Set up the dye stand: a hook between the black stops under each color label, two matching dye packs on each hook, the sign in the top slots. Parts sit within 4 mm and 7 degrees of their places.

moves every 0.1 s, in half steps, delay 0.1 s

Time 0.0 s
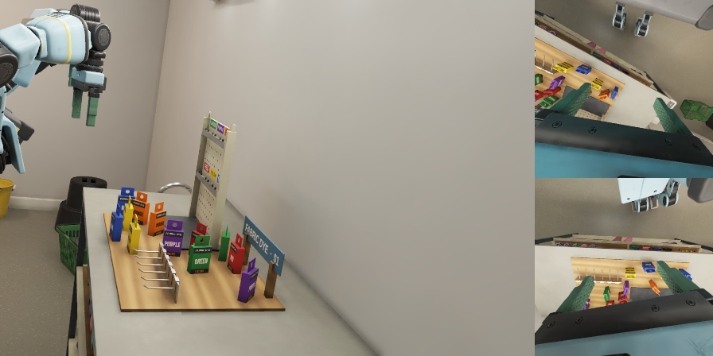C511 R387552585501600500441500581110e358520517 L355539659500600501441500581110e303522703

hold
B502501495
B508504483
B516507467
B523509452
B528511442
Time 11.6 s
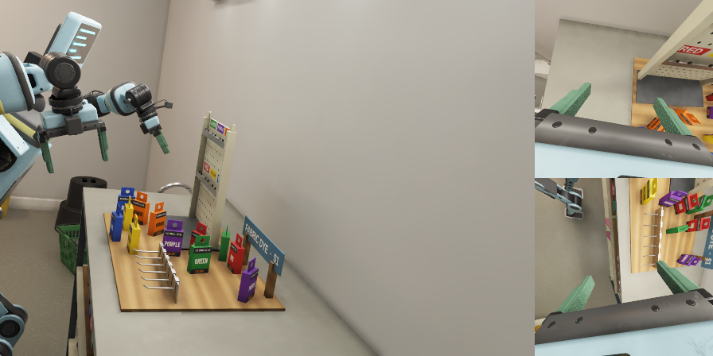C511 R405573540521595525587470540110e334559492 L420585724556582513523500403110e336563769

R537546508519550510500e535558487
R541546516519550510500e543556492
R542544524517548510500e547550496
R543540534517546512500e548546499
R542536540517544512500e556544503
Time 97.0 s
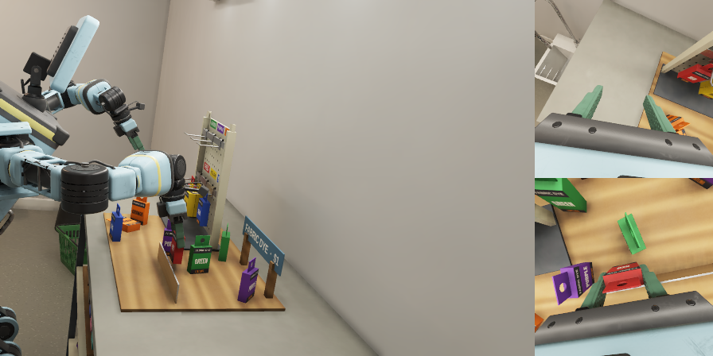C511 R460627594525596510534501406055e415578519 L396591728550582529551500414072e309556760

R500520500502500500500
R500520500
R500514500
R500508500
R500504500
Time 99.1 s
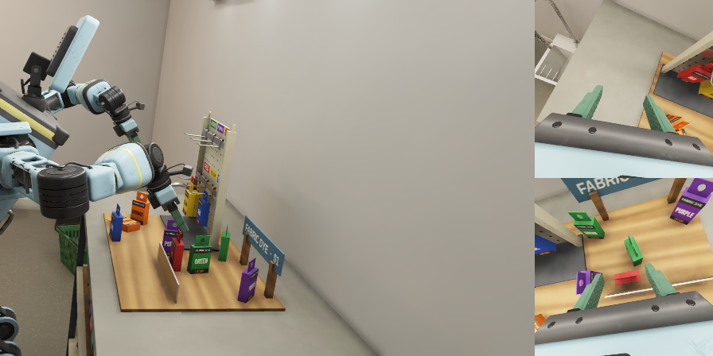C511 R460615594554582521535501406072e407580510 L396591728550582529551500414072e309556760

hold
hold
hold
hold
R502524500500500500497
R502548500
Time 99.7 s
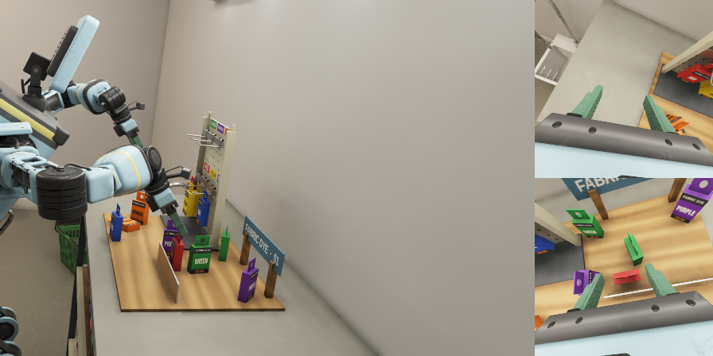C511 R460618594554582521535501406069e406580510 L396591728550582529551500414072e309556760

R500566500500502500497
R500566500
R500546500500500498497
R500524500
R500508500500500500497
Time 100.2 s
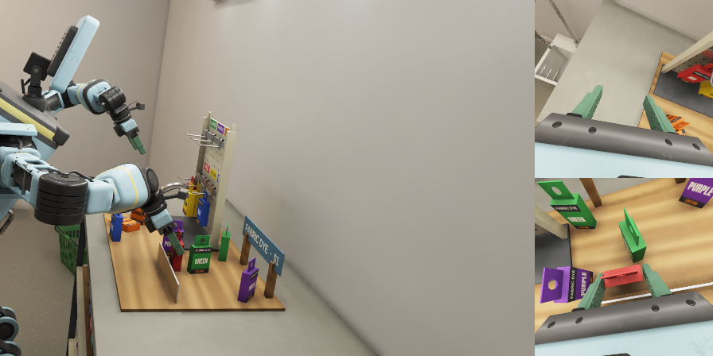C511 R460631594554581521534501406063e406583510 L396591728550582529551500414072e309556760

hold
R500500500500500500497
R500500500
R500500500500500500497
hold
R500496500500500500497
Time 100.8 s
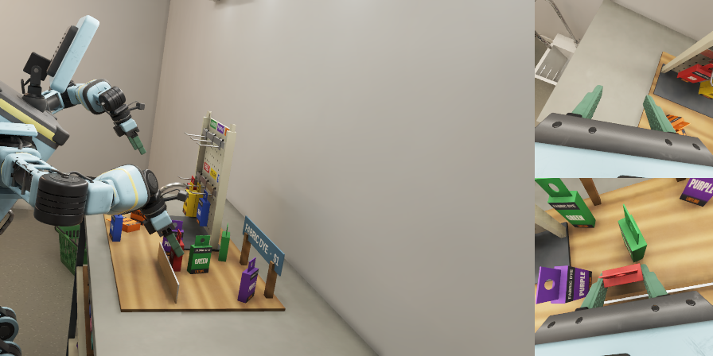C511 R460632594554581521534501406056e406583510 L396591728550582529551500414072e309556760

R500474500
R500448502500500500497e500482500 Le500500500
R499422506500500500497
R497402514500500500497
R493400529
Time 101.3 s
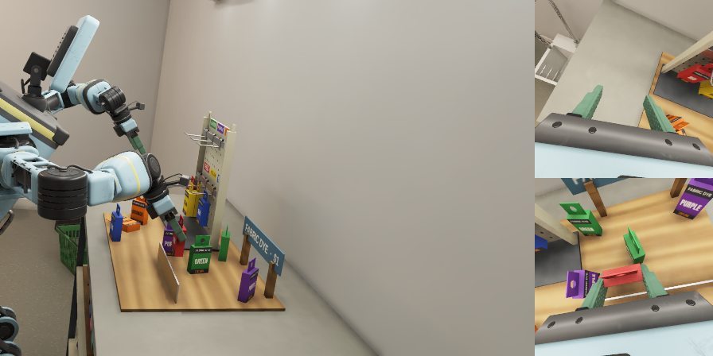C511 R460615595554581521534501406055e408579511 L396591728550582529551500414072e309556760

R490406545500500500497
R482424567e546456561
R476444586
R469462597
R466480599
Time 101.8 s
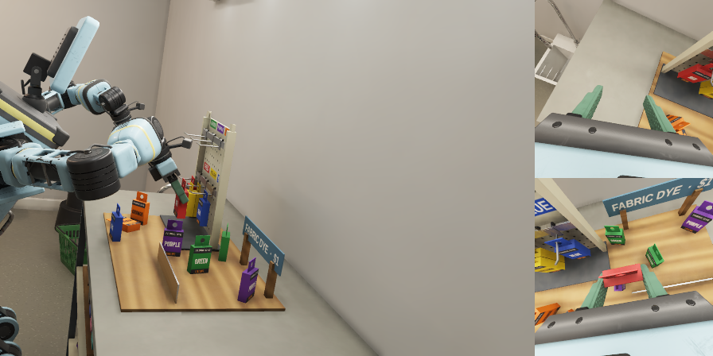C511 R454597615554581521534501406055e420568529 L396591728550582529551500414072e309556760

R462494601e543468597
R462504603e537470602
R460510603e530476603
R460514601e522480607
R460514601
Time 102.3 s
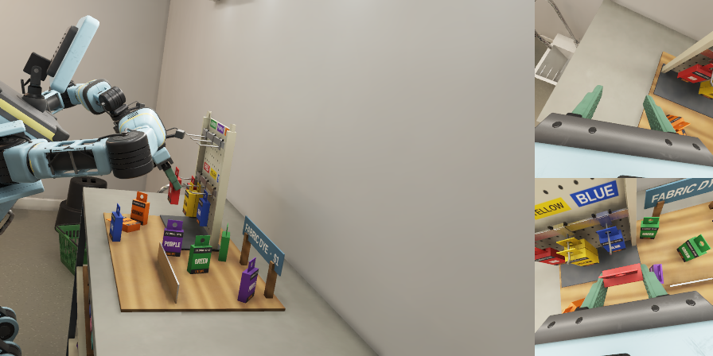C511 R444598643554582520534501406055e430561557 L396592728550582529551500414072e309556760

R460514601
R460514601
R460514599
R458514601e486494605
R462516599e478496604
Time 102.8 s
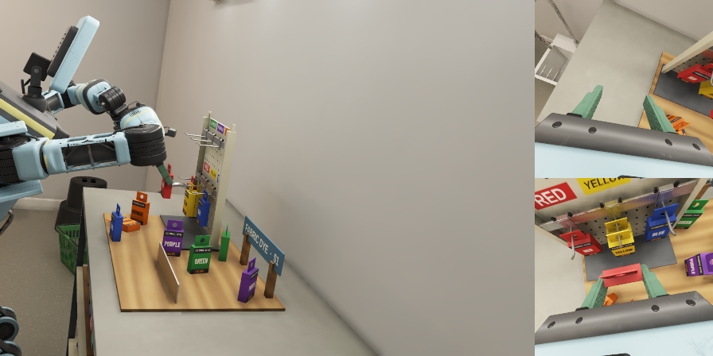C511 R434601670554582520534501406055e430559587 L396591728550582529551500414072e309556760

R481526593e479512590
R502538583e483524573
R521540558e490524545
R527534529
R521520508
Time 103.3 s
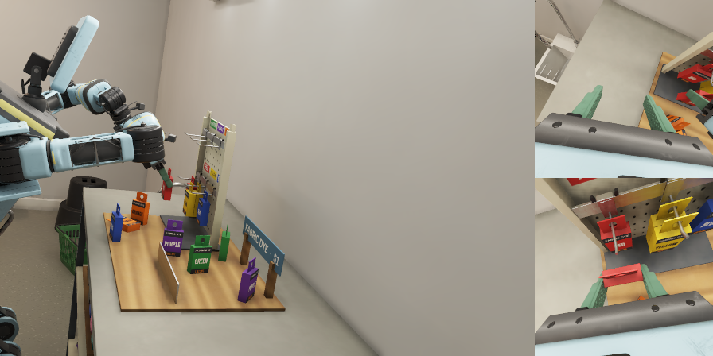C511 R435610689554582520534501406055e426564604 L396592728550582529551500414072e309556760

hold
hold
hold
hold
R516500505500498500500
R531502513
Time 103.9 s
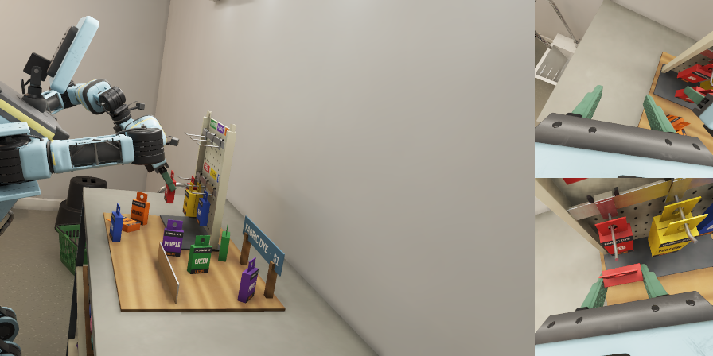C511 R436611689554582521534501406055e426565604 L396591728550582529551500414072e309556760

R539508516
R537510514
R535508511
R527506511
R515506507
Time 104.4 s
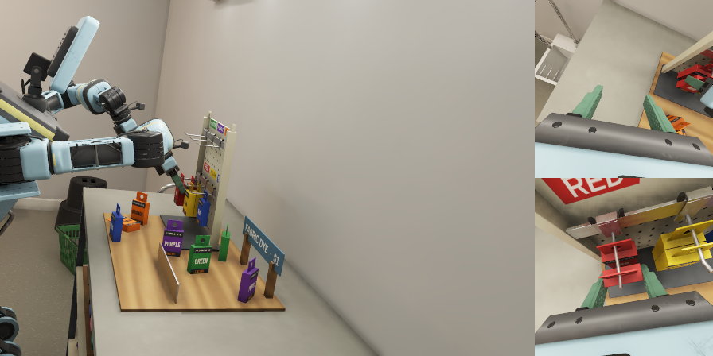C511 R446613693554582521535501406055e426568605 L396591728550582529551500414072e309556760

R506502503
hold
hold
hold
R500500500500500500513
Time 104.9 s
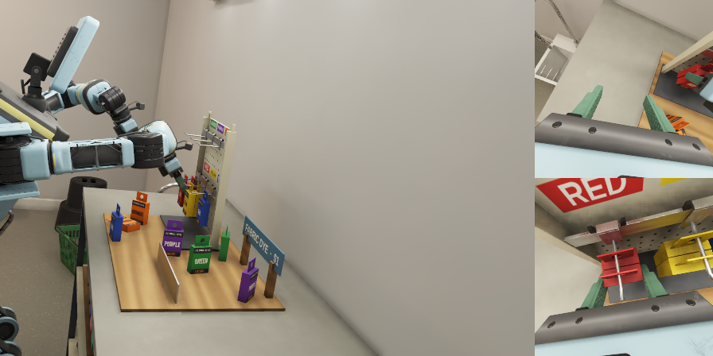C511 R447613693554582521535501406055e426568606 L396591728550582529551500414072e309556760

hold
hold
hold
R496500498
R475500492500496500500
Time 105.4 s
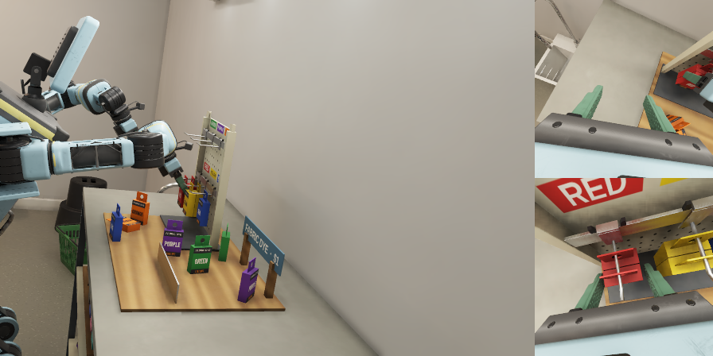C511 R447613693554582521535501406068e426568605 L396591728550582529551500414072e309556760

R452500481500490500474
R433498462500482500500
R427496441500474500500e518482439
R455492419500468500500
R491488405500466502500
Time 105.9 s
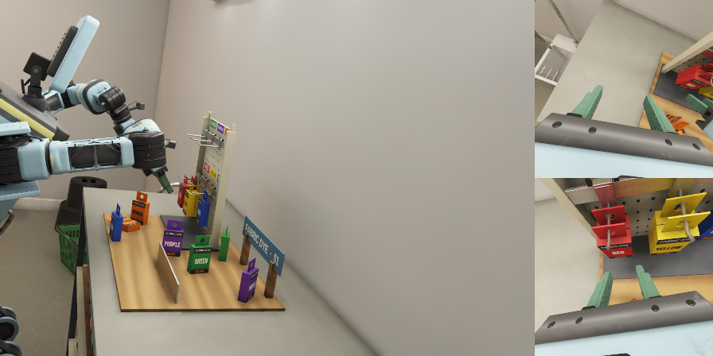C511 R432612681549581531552501415042e430565591 L396591728550582529551500414072e309556760

R520490399500464502500
R537490403498464502500
R547488406498464500500
R553486411500464500500e483516366
R558488413500464502500e473514379
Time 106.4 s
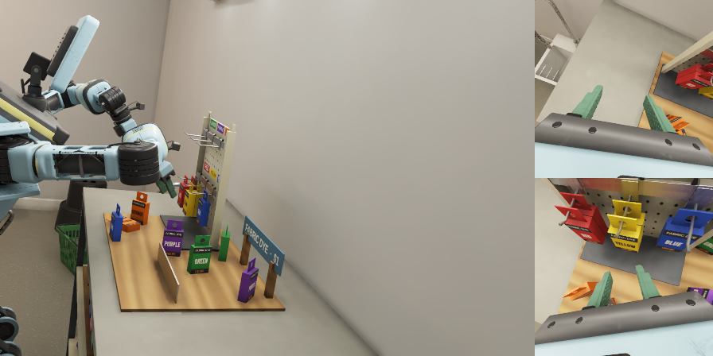C511 R441609654536581546578501437042e431569553 L396592728550582529551500414072e309556760

R564488420500464500500
R570490422500464500500
R573490427498464500500
R577490431498464500500
R580492435500464500500
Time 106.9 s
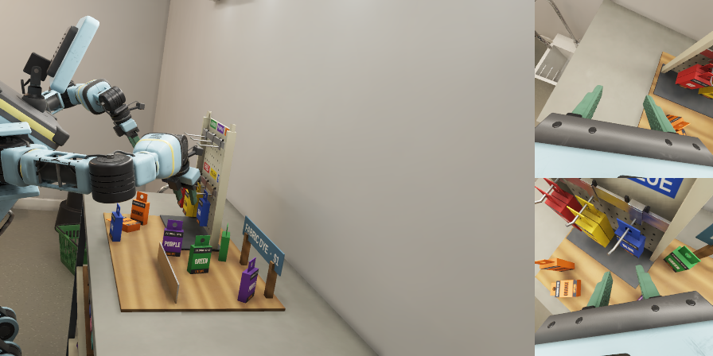C511 R460606633518582555594501466042e424575532 L396591728550582529551500414072e309556760

R586498444500464500500
R591506454500464498500
R588522478500466498500e524506546
R587536496498468500500
R569536509498476498500
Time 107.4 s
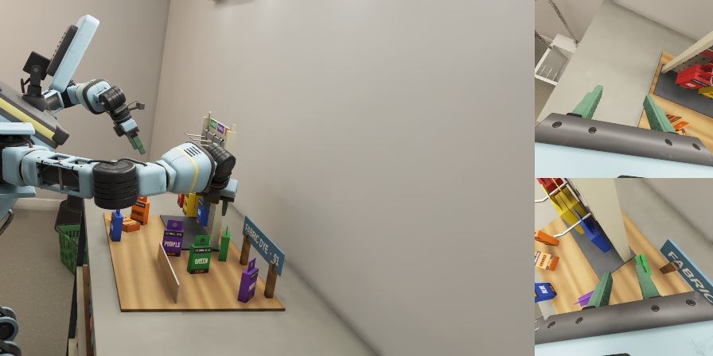C511 R484609624500581558600502498042e428578541 L396591727550581529551500414072e309555760

R549534513498484498500
R525518508500492498500
hold
hold
hold
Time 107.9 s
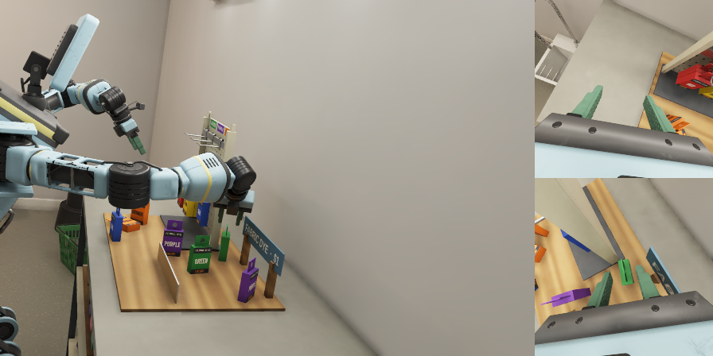C511 R491614625496581558600501506042e431580549 L396591728550582529551500414072e309555760

hold
R500522500500500500497
R498546500
R496564500500502500497
R498564500
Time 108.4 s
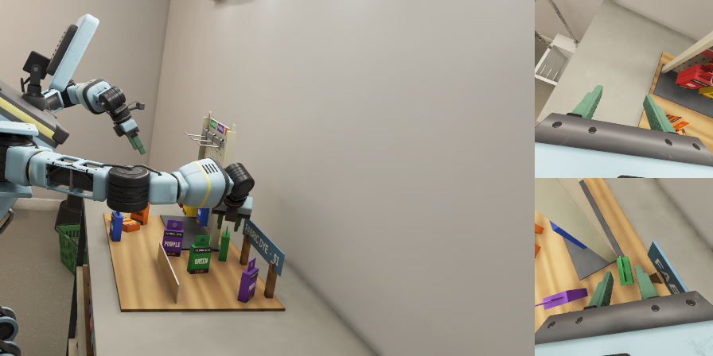C511 R490622625496581558600501505036e431584548 L396591728550582529551500414072e309555760

R498546500500500500497
R500524500
R500508500500500498497
hold
R500500500500500500497
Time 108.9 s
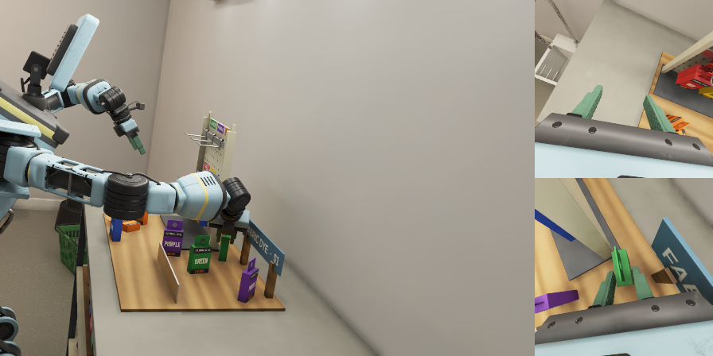C511 R490629625497581558600500505030e430586547 L396591728550582529551500414072e309555760

hold
R500500500500500500497
hold
R500496500500500500497
R498474500
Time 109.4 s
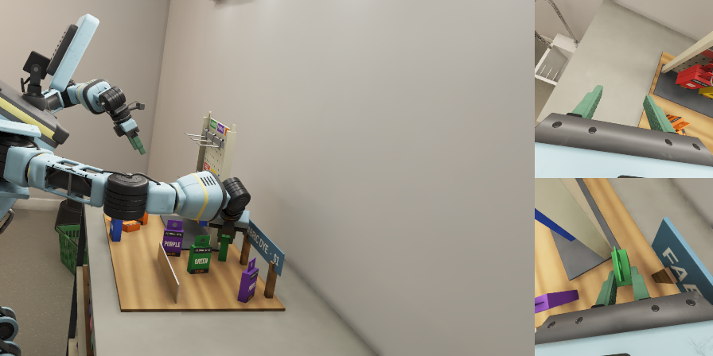C511 R490629625497581558600500505024e430586547 L396591728550582529551500414072e309555760

R494448499500498500497
R476426496500494500497
R457414492500492500497
R433420486500492500500e482462452
R416434480500490502497e475470441
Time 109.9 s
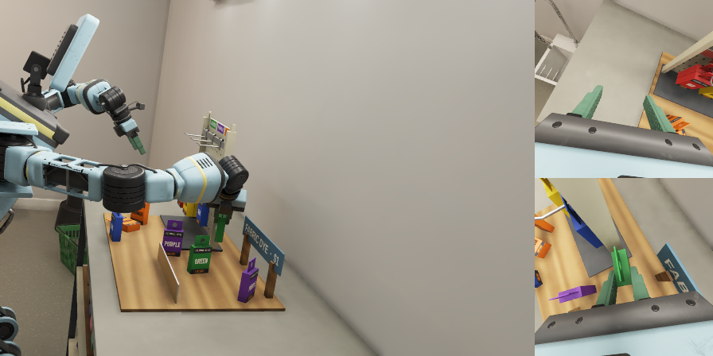C511 R481610624494581558599500510023e428579541 L396592728550582529551500414072e309556760

R404444479500490502500
R401448483500490500500
R401454489500488500500
R398460498500486502500
R403476525500488502500
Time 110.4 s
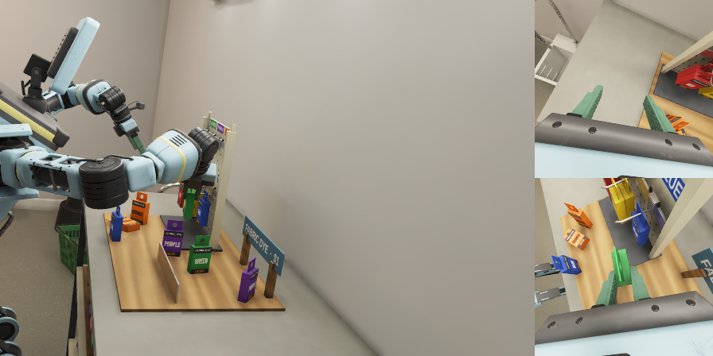C511 R454597620488581557598500520023e421575527 L396591728550582529551500414072e309556760

R413500548500488502500
R435540552502488502500e511504515
R456576544502488502500e509516513
R475598528500488500500e507526509
R487604513500490500500
